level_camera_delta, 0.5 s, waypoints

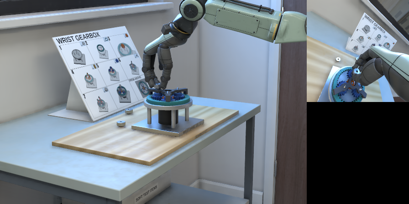R 11 306 1487, -1 100 1, -67 -2 74, 17, tips 19 39 148, 31 74 149, 8 75 149, -13 52 67. Camera 451, 0 24 97, 100 2 0

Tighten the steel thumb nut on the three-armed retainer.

R499500500500581500485t503519494i498490497m499493497r500499500
